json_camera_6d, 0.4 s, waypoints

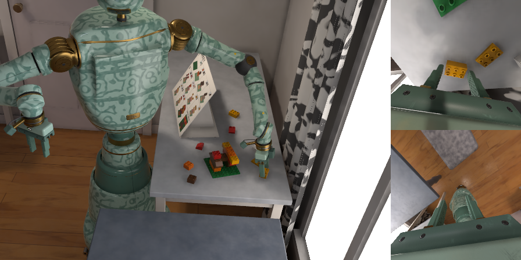R -522 68 1442, -7 80 60, -91 -30 29, 45. L 300 172 1873, 11 83 54, 38 -54 75, 58. Base. Camera 1265, 7 -80 -60
{"right": {"position": [-0.522, 0.068, 1.442], "rotation": [-0.417, 0.522, -0.744, -0.906, -0.304, 0.294], "gripper": 0.045}, "left": {"position": [0.300, 0.172, 1.873], "rotation": [-0.917, -0.121, 0.380, 0.382, -0.538, 0.752], "gripper": 0.058}, "base": [0.000, 0.000, 0.000]}

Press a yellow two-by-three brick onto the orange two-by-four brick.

{"right": {"position": [-0.522, 0.068, 1.442], "rotation": [-0.417, 0.522, -0.744, -0.906, -0.304, 0.294], "gripper": 0.045}, "left": {"position": [0.301, 0.158, 1.862], "rotation": [-0.910, -0.130, 0.393, 0.398, -0.532, 0.747], "gripper": 0.058}, "base": [0.000, 0.000, 0.000]}
